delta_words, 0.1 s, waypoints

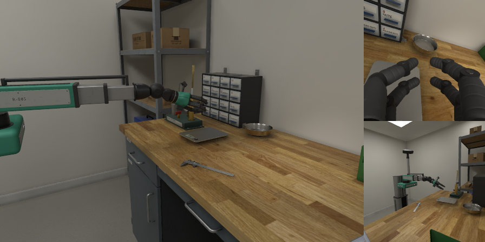R 102 244 1165, 89 37 28, 42 -37 -83, 17, tips 18 -17 146, 18 17 146, -18 17 147, -18 -16 146. Camera 1317, 0 26 97, 100 1 0

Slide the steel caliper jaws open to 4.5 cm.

R right 6 down 20 near 56 tipnear 6 cw 2 tipleft 4 open 1t500499500i500500500m500500500r500500500
